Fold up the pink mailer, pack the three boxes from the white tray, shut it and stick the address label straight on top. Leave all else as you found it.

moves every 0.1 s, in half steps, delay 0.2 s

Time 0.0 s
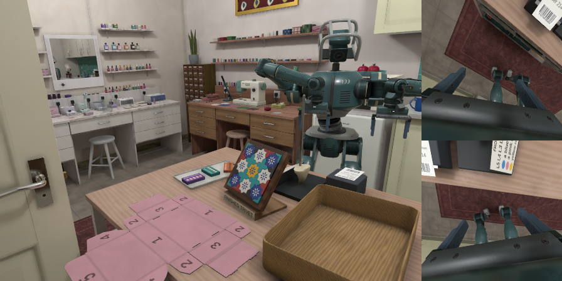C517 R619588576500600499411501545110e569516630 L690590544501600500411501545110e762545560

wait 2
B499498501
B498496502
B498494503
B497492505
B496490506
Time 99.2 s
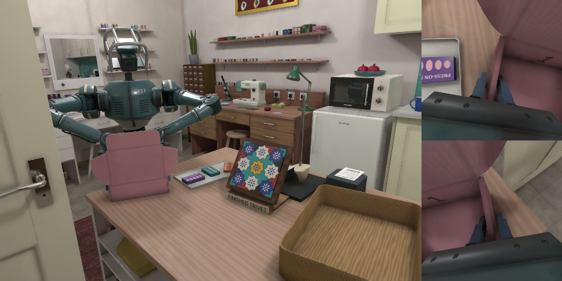C517 R388626520515585450404500472025e314543544 L444627538517583447404501471025e499554595

R484432508522500510500 L504436509517538494532
R469440510532500512500 L514440511523550492500e526440536
R450460512536500512500 L529454515526554490500
R435482513538500511500 L547472520526554490500
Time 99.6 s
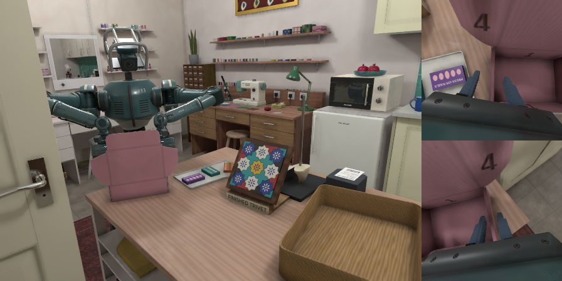C517 R384611523510593464404499472025e309532547 L446612540507589455400507498061e504542601

R428496512538500511500e456498519 L558492519526556490500
R431498513536500510500 L562508519526556490500
R445500510527500510500 L562516519526556490500
R463502506518498505500 L562518519526556490500
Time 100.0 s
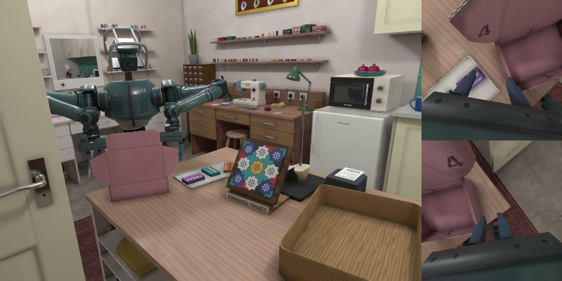C517 R371608525504599488404500472025e301531550 L455609544499596470407510536066e508538609

R481502502508500503500 L562518519526554490500
L559518519526552490500
R500502500501500502500 L547514516521542492500e499498498
L531510510513528494500
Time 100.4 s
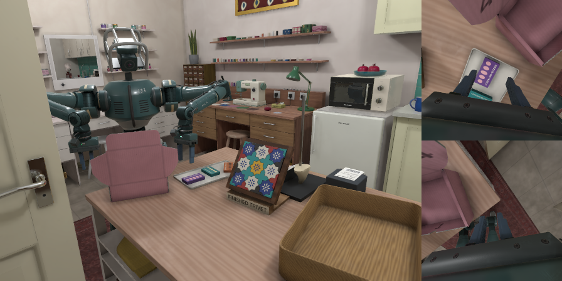C517 R364608526500600500404500472025e296532552 L469612548498600491430505572066e511540613

L515504504505514496500
hold
L500500500500500500500
hold
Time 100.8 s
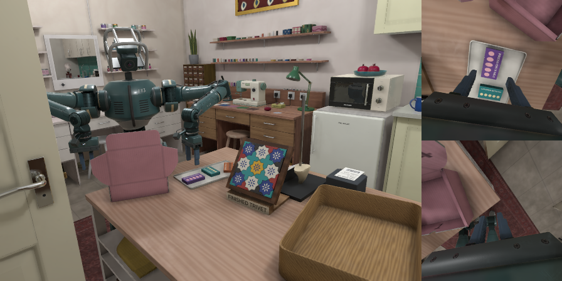C517 R364608526500600500404500471025e297532552 L475614550500600500445500583066e511540613

hold
hold
R498500501
R496500502 L498498501
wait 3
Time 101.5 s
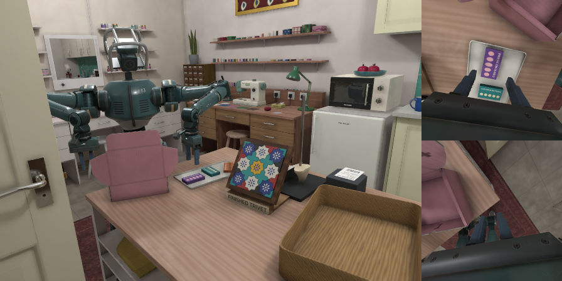C517 R364608526500600500404500471025e296532552 L475613550500600500444500583066e511540613

L496536500
L493570499
L495584498500498500500
L497578499e491526480
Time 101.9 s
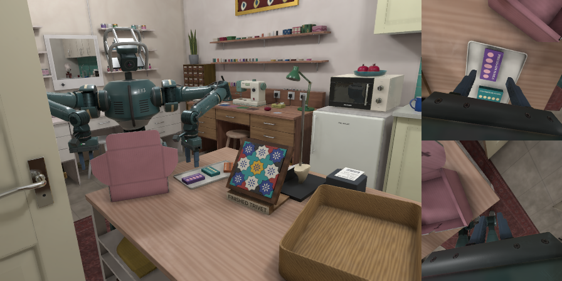C517 R364608526500600500404500471025e296532552 L474619550500600500444500583066e511541612

L498560501
L499538498
L500518500
hold
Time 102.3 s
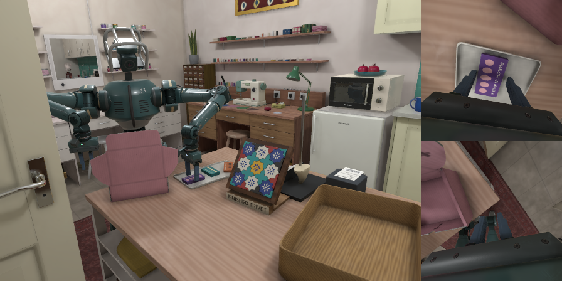C517 R364608526500600500404500471025e296532552 L473634550500600500444500583066e509547608

L500500500
L500500500500500500497
hold
hold
L500500500500500500497
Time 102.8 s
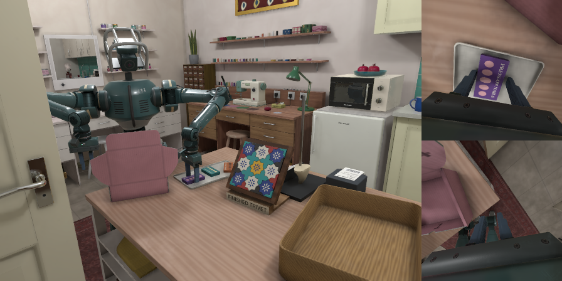C517 R364608526500600500404500471025e296532552 L473635550500600500444500583063e509548608

hold
L500500500500500500497
hold
L500500500500500500497
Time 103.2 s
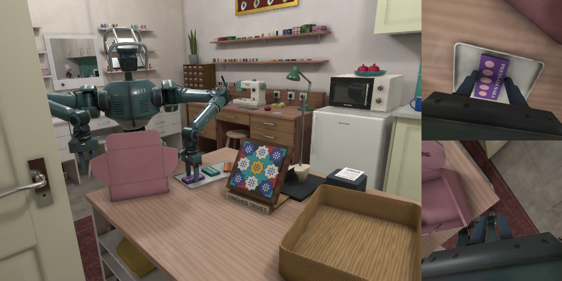C517 R364608526500600500404500471025e296532552 L473635550500600500444500583057e509548608

hold
L500500500500500500497
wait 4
L500452500
L499404498500496500500
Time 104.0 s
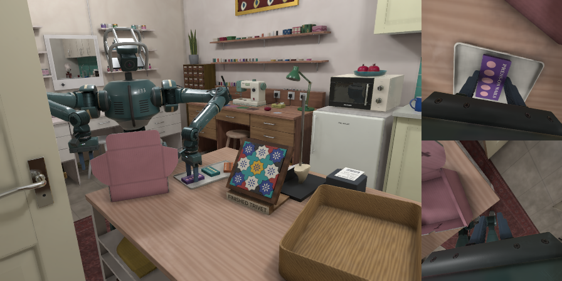C517 R364608526500600500404500471025e296532552 L473635550500600500444500583053e509548608

R501498502 L487388495500476500500
L467400491502454499500e489454492
R500500500 L438430481502444499500e472458464
L410462474500440500500e458472443
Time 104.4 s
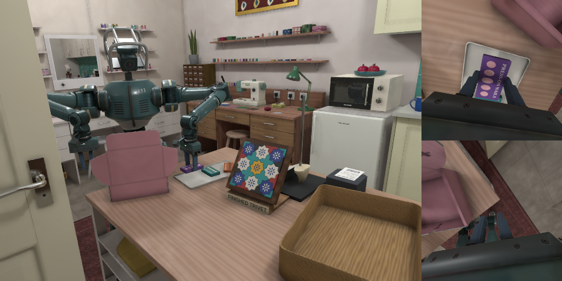C517 R364608527500600500404500471025e296532552 L471616549500600500433500575053e509539610

L397488469501436502500e445484431
L393504469501436502500
L391510469501436502500
L393508469500436500500
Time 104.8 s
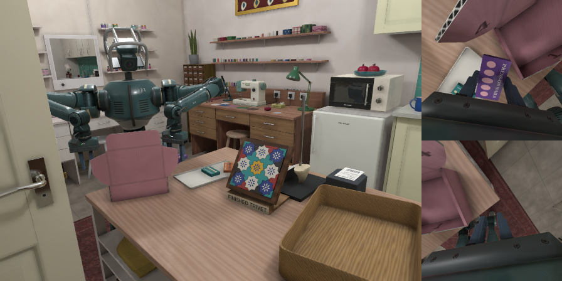C517 R364608527500600500404500471025e296532552 L455608544500600500409500542053e501535599

L392508467500436500500e418498439
L393508469498440501500e415498445
L393508469498456501500e410506449
L397508469501474502500e412512457
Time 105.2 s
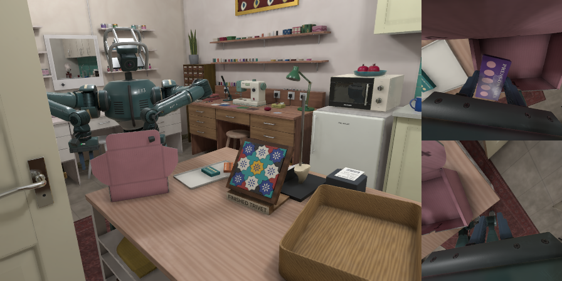C517 R364608527500600500404500471025e296532552 L431610537501600501400501495053e484535584

L420506476501488502500
L449504484
L477500493
hold
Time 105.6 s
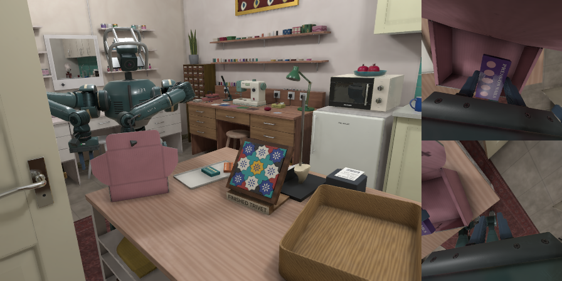C517 R364608526500600500404500471025e296532552 L409612530500600501404500472053e465537575

L500500500
hold
L500504500
L502528499
L503552496498500501500
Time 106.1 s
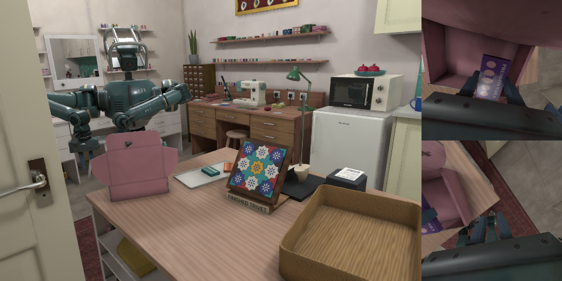C517 R364608527500600500404500471025e296532552 L406612530500600500404500472053e463538574

L504562498
L502564499
L500564500e486532493
L500560500
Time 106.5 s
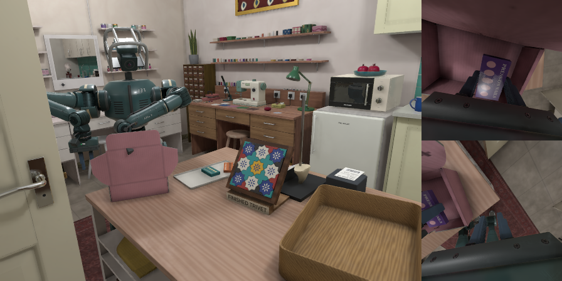C517 R364608527500600500404500471025e296532552 L407623529500600500404500472053e462546573

L500542500
L500524500
hold
L498502501
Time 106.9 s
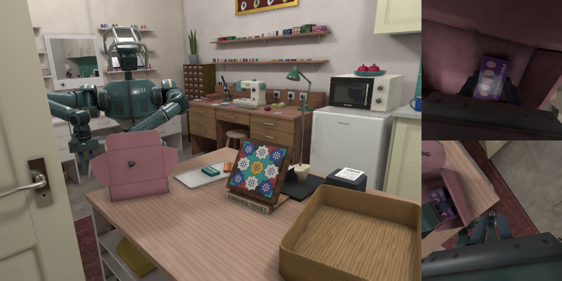C517 R364608527500600500404500471025e296532552 L407634529500600500404500472053e460550572

hold
hold
L500502500
L500506500
hold
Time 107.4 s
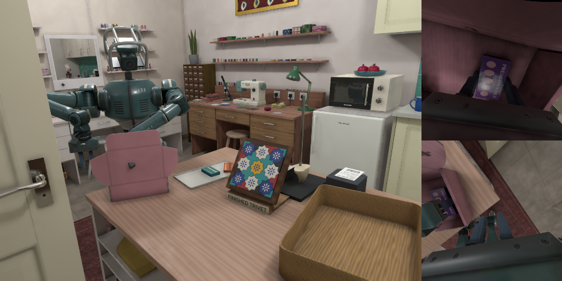C517 R364608527500600500404500471025e296532552 L406635529500600499404500472053e460551572

hold
L500500500
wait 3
L500500500500500500512
hold
hold
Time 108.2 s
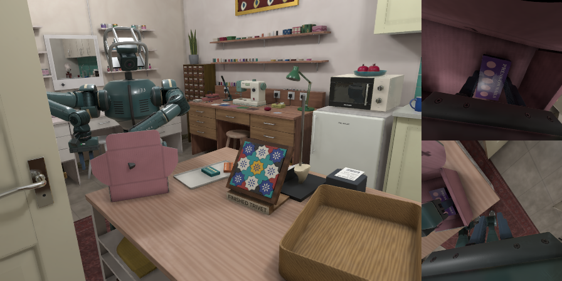C517 R364608527500600500404500471025e296532552 L406635529500600499404500472053e460551572

hold
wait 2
L500496500
L500456500
L503406501
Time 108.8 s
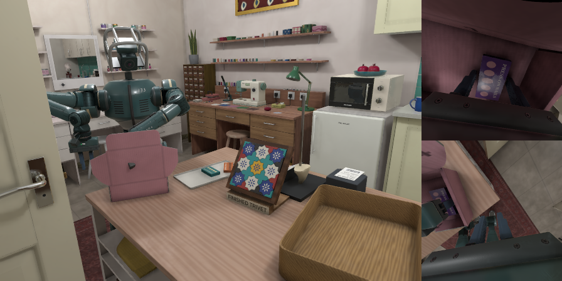C517 R364608527500600500404500471025e296532552 L406636529500600499404500472065e460551572

L513382505e527430511
L530382512500496500511e538424520
L562420528502492499500
L598466545502490499500
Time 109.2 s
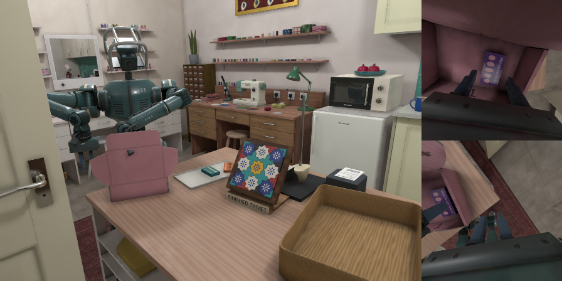C517 R364608527500600500404500471025e296532552 L407618530500600499404499472065e464541574

L617496551500488500500
L620508554500488500500e602492567
L620512554502488499500e591494572
L620512554502488499500e587502581
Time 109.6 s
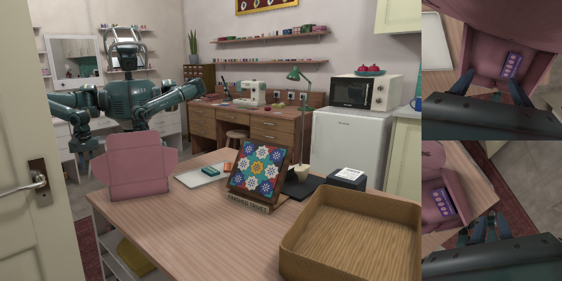C517 R364608527500600500404500471025e296532552 L426607538500600499406499465076e483533584

L620514554502488499500e581508588
L618512555502488499500e573510594
L618510553500488500500e564514598
L619510552500488500500e555518603
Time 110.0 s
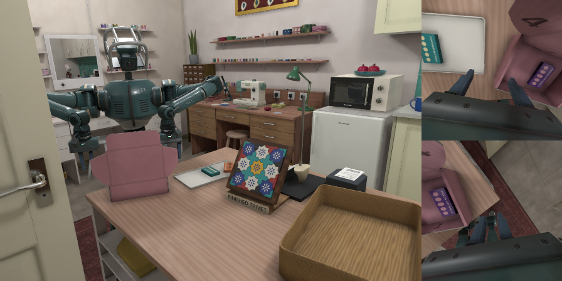C517 R364608527500600500404500471025e296532552 L453610550500600499410499456076e503533602

L620512554501488497500e547524604
L618512553501488497500e534522601
L595508542502490499500
L564506528502492499500
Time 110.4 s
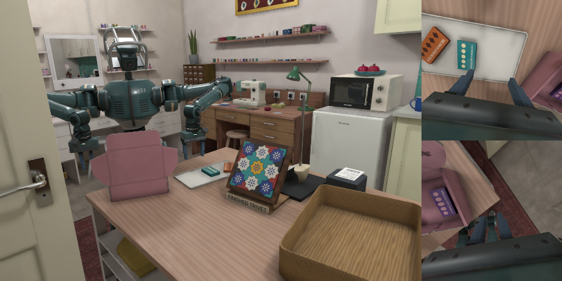C517 R364608527500600500404500471025e296532552 L479612563500600499414499448076e516537625

L533502513
hold
L502500499
hold
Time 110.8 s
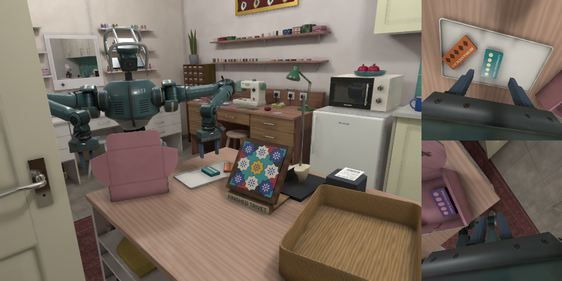C517 R364608527500600500404500471025e296532552 L494614570500600500418500443076e519541638

L500502500500500500497
L499528498
L500562496500500500497
L502580495
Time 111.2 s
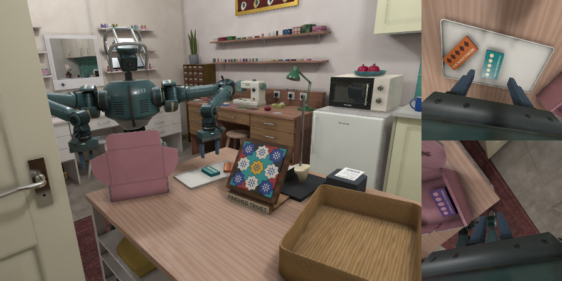C517 R364608527500600500404500471025e296532552 L494616569500600500417500444073e519541637

L501580497498498501497
L500564500
L500542500
L499522498
